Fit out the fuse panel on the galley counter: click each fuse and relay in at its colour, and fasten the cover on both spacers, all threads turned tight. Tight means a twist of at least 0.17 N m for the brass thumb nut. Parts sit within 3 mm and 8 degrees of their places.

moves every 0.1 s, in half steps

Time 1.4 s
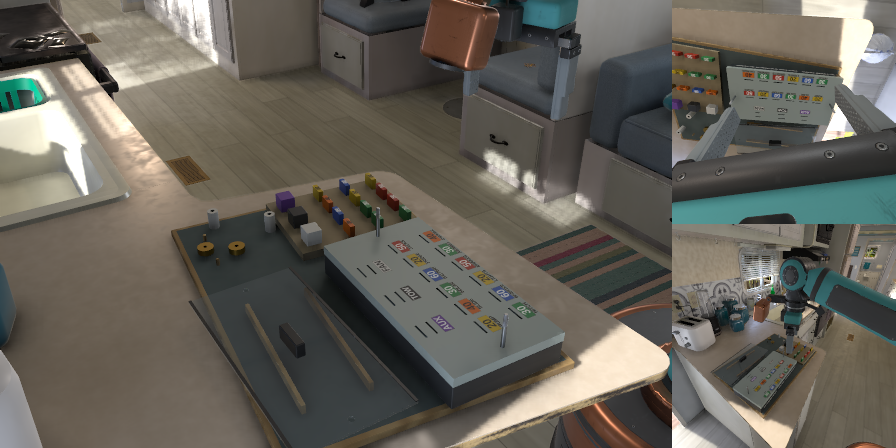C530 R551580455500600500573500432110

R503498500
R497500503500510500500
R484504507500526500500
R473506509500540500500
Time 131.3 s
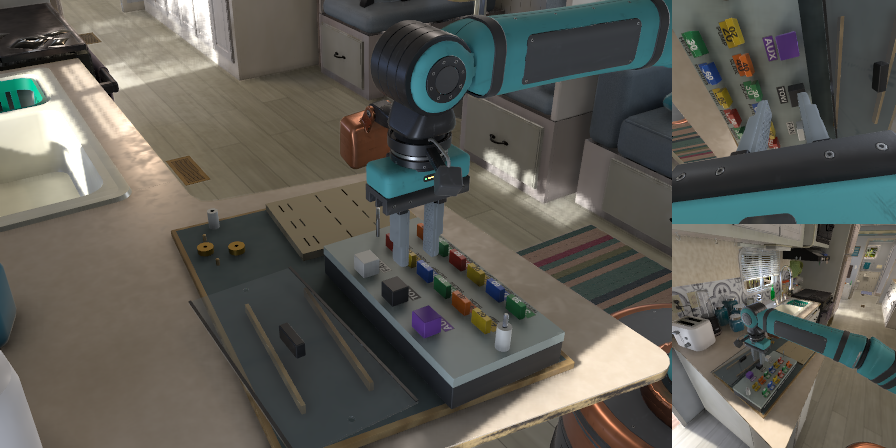C530 R519619433501600500412500452032

R403522591
R404520594
R405522592
R405522592
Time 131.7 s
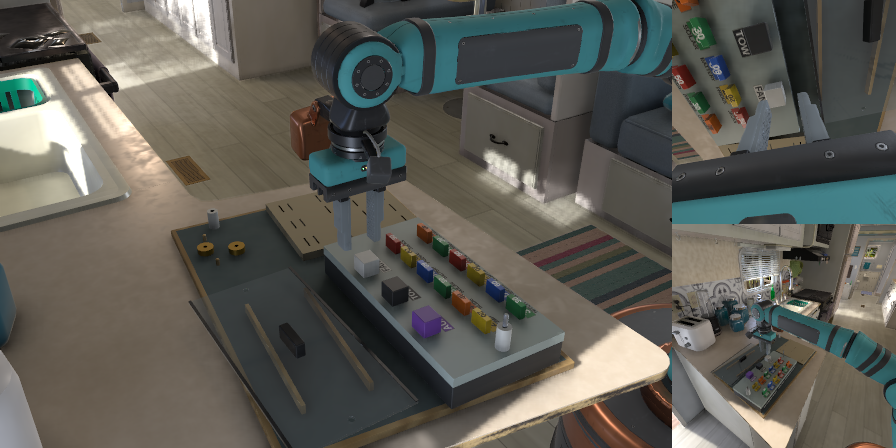C530 R503623448501600500412500452032

R403522591
R403522591
R403522591
R405520592
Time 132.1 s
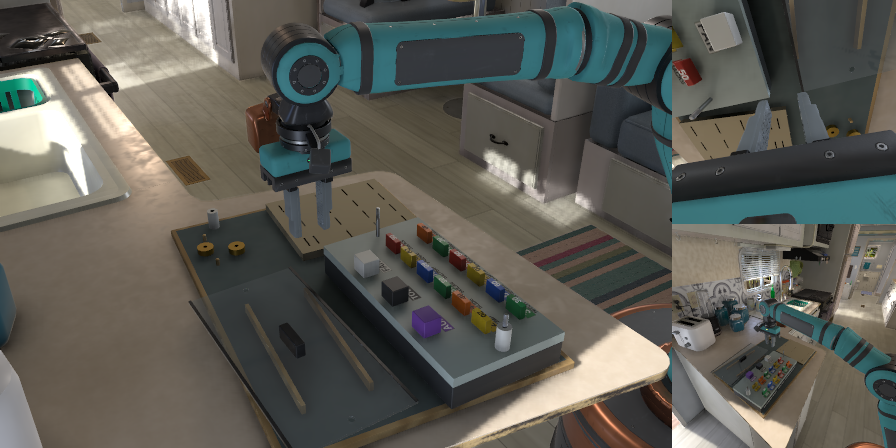C530 R486627463501600500412500452032

R405520592
R405522592
R404522589
R403522591
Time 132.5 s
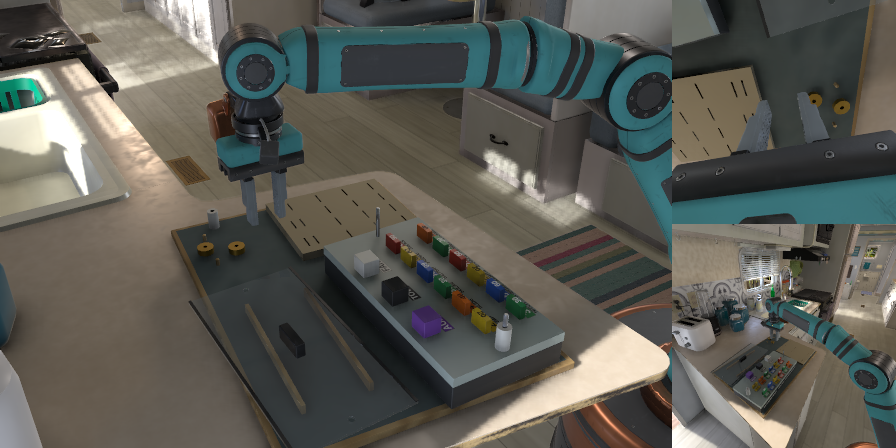C530 R469631478501600500412500452032

R404522589
R406522590
R409520587
R423518574
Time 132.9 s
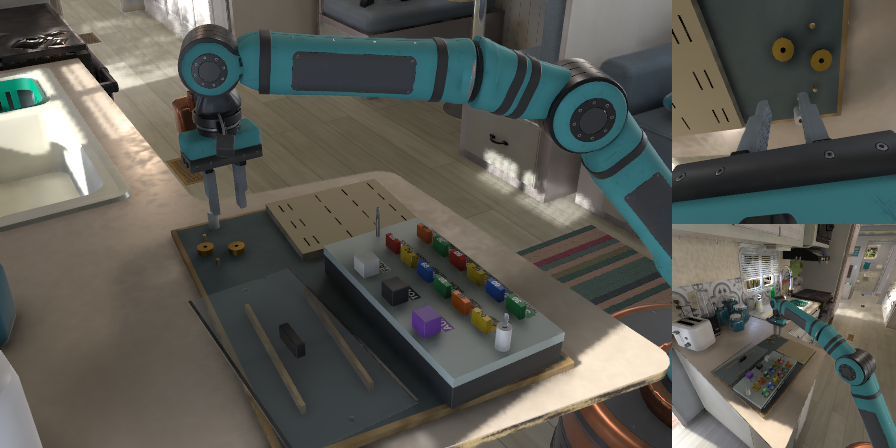C530 R455635491500600500412500452032

R439516558
R466510534
R486504517
hold
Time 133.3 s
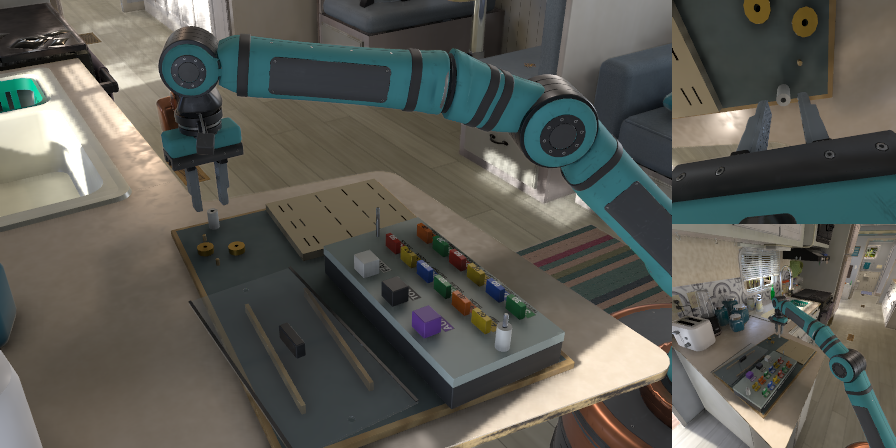C530 R447637499500600500412500452032

hold
hold
hold
R503510499
R503524499
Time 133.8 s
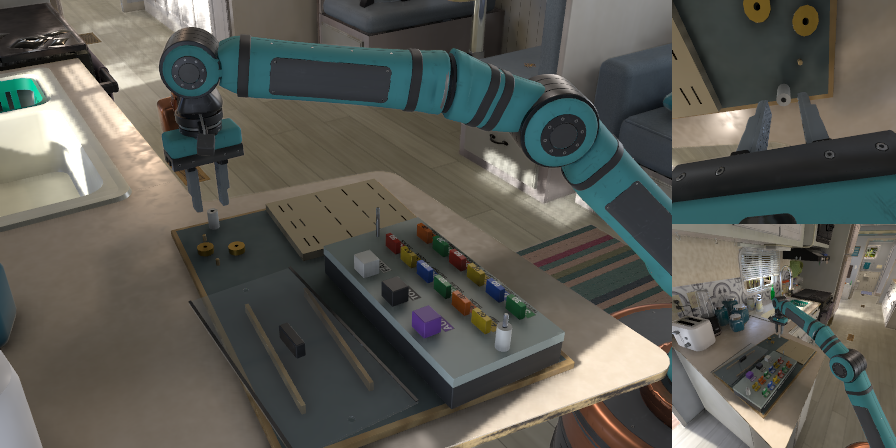C530 R447638499500600500412500452032

R503530499
R503524499
R504512500
R503504499
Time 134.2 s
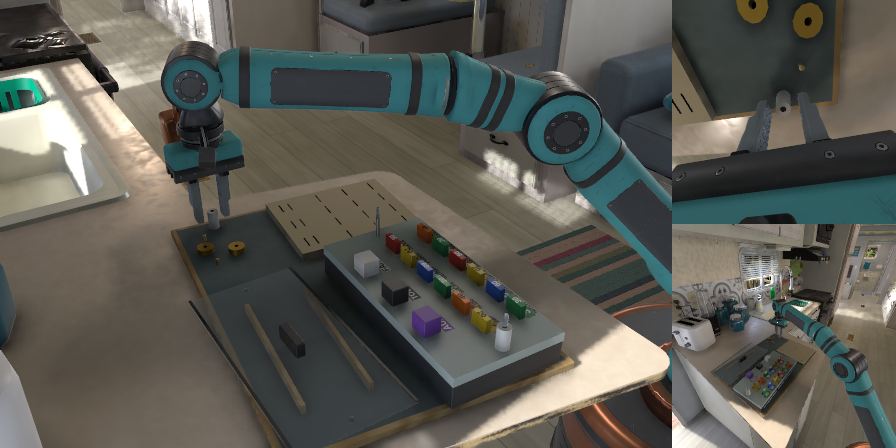C530 R447643499500600500412500452032

hold
R503498499500500500468
hold
hold
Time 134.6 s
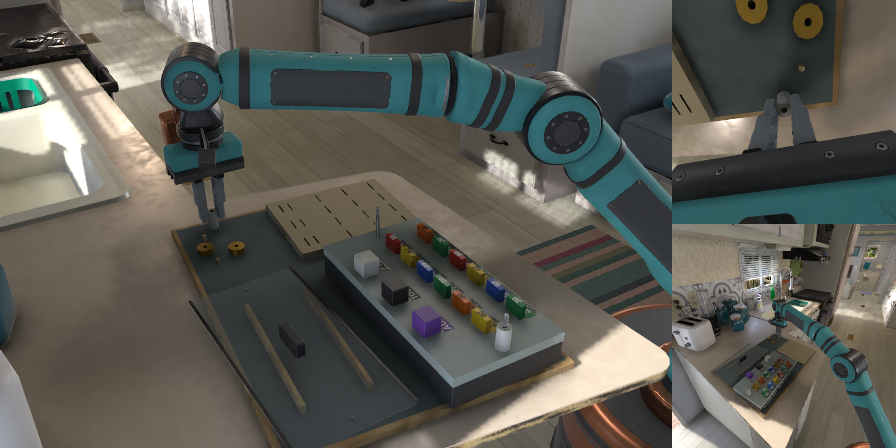C530 R447643499500600500412500452016

hold
R504490500
R510466499
R520440493
R550426479
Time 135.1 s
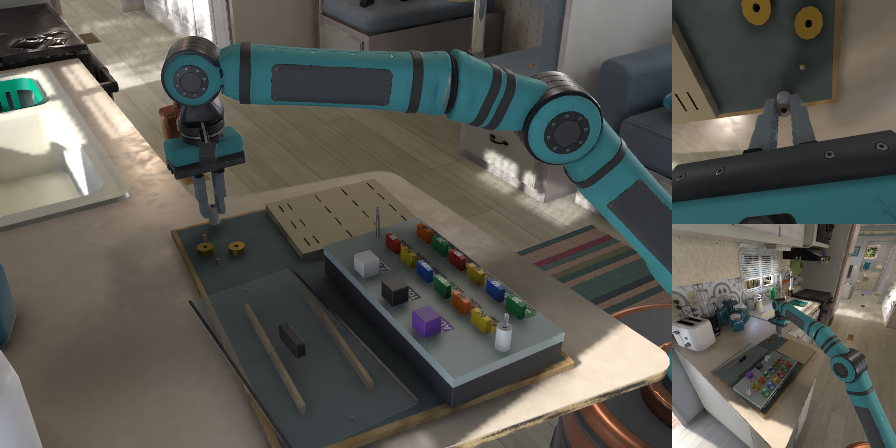C530 R448639499500600500412500452015

R583428465
R609438454
R621446449
R625454449
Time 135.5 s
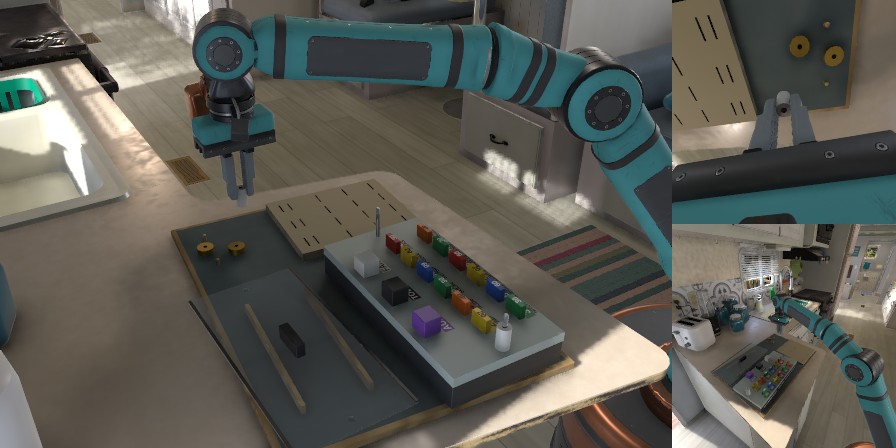C530 R463629492500600500412500452015

R624458446
R626456448
R626456447
R626456447
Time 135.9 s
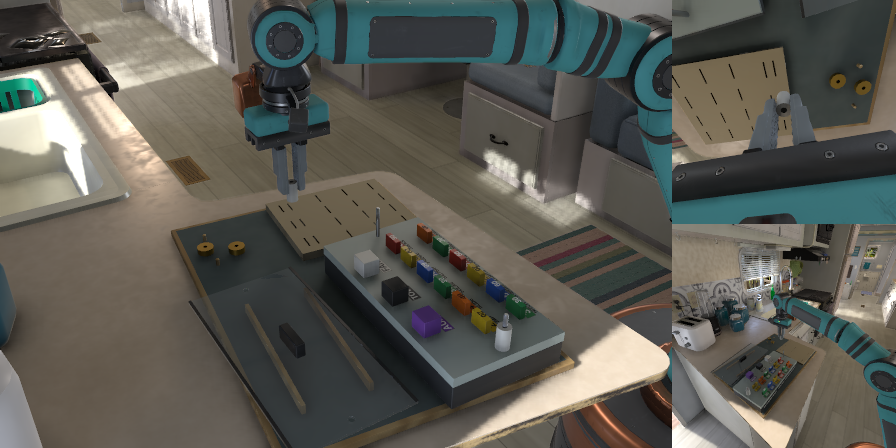C530 R483622483500600500412500453015

R626458447
R623460448
R618466450
R594488460
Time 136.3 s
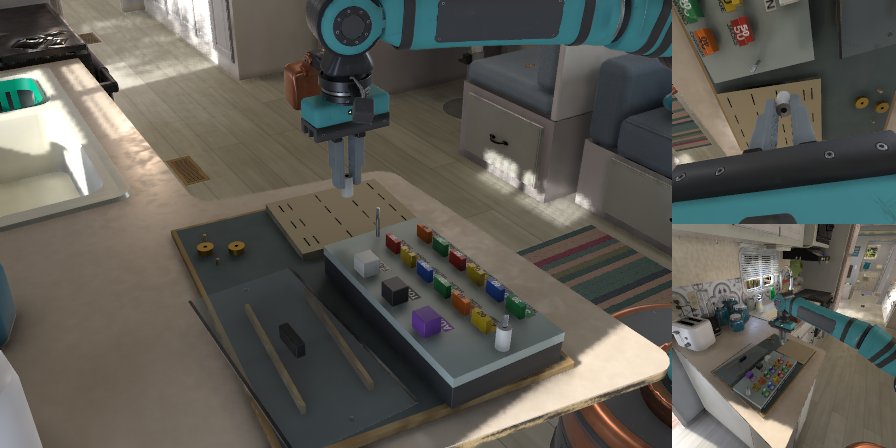C530 R503616474500600500412500453015

R567512472
R534520487
R516514495
hold
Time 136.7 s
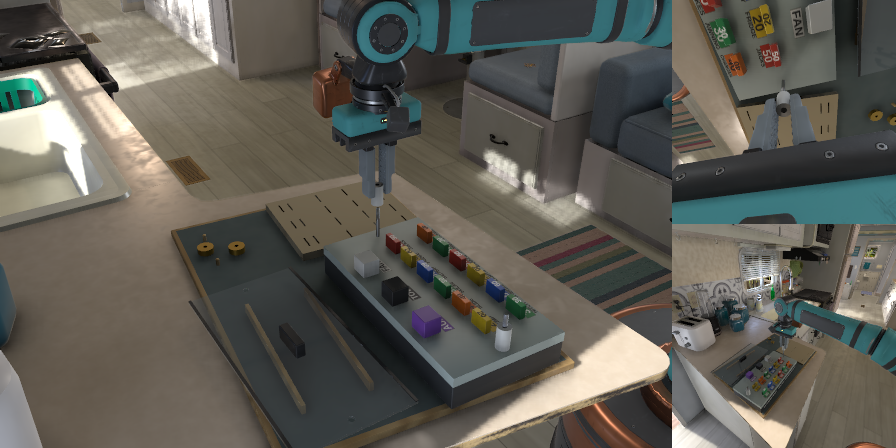C530 R512618471500600500412500453015

hold
hold
R503498499
R503502499
R503504499
